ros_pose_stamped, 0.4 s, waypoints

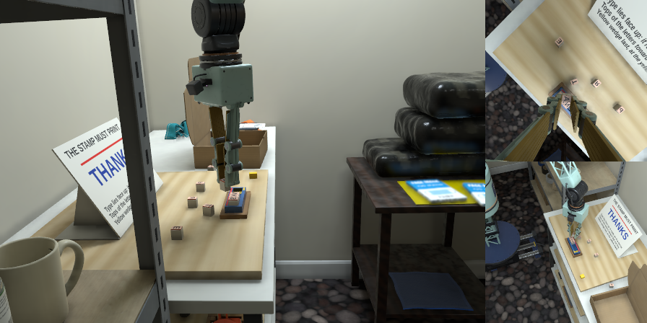R 526 -641 111, 0 0 -100, 64 -76 0, 21. Base. Camera 400 250 400, 10 -96 -28, -100 -9 -5
pose: {position: {x: 0.5258, y: -0.6408, z: 0.1114}, orientation: {x: 0.939, y: 0.343, z: 0.000, w: 0.001}}
gripper: {position: 0.0207}
base: {forward: 0.0000, left: 0.0000, turn_left: 0.000}

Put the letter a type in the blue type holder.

pose: {position: {x: 0.5206, y: -0.6658, z: 0.1100}, orientation: {x: 0.877, y: 0.480, z: -0.001, w: 0.003}}
gripper: {position: 0.0000}
base: {forward: -0.0002, left: 0.0000, turn_left: 0.000}
